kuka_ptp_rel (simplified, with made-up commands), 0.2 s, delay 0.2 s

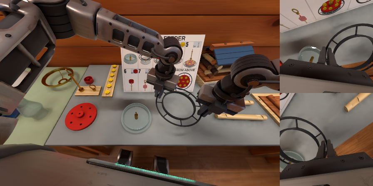R joints 109 58 -117 132 -90 75 -89, 326 -207 100, 0 0 -100, -33 -95 0, 7. L joints 104 7 -110 96 -78 71 -114, 388 -28 101, 1 0 -100, -32 -95 0, 7. Torso joints 360. Base. Head 10 52. Camera 114 12 446, 61 10 -78, 17 -99 0

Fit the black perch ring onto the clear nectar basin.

R: PTP_REL {A1 -1.46, A2 -7.87, A3 2.25, A4 -0.51, A5 0.62, A6 -0.97, A7 5.99}
R: GRIP(0.0)
L: PTP_REL {A1 1.48, A2 7.19, A3 -1.87, A4 7.86, A5 -2.54, A6 -0.98, A7 1.97}
L: GRIP(0.0)
